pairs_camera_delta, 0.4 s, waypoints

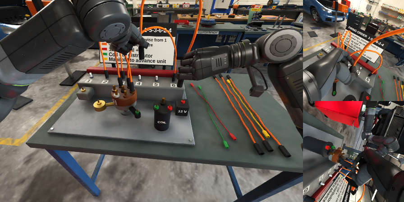R 93 -92 406, -54 -12 83, -80 38 -46, 0, tips 17 38 107, 19 53 108, 7 45 62, -10 43 56, -22 42 51. L -28 -175 402, 57 12 81, 69 46 -56, 0, tips 18 -37 106, 19 -55 108, 6 -45 62, -10 -44 56, -23 -42 51. Base. Head 0 30. Camera 446, 0 -77 -64

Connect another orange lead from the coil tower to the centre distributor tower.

R: position x=+2 y=+0 z=+0 rotation rx=-0.1 ry=-0.2 rz=+0.2 thumb thumb_x=+4 thumb_y=+27 thumb_z=-22 index index_x=+6 index_y=-25 index_z=-21 middle middle_x=+0 middle_y=+0 middle_z=+0 ring ring_x=+0 ring_y=+0 ring_z=+0 little little_x=+0 little_y=+0 little_z=+0 | L: position x=+2 y=+1 z=+1 rotation rx=+0.0 ry=-0.1 rz=+0.1 grip=+1 thumb thumb_x=+1 thumb_y=-14 thumb_z=-8 index index_x=+3 index_y=+14 index_z=-8 middle middle_x=+0 middle_y=+0 middle_z=-1 ring ring_x=+0 ring_y=+0 ring_z=+0 little little_x=+0 little_y=+0 little_z=+0 | base forward=-29 left=+37 turn_left=+4.4 | head pan=-0.1 tilt=+0.1
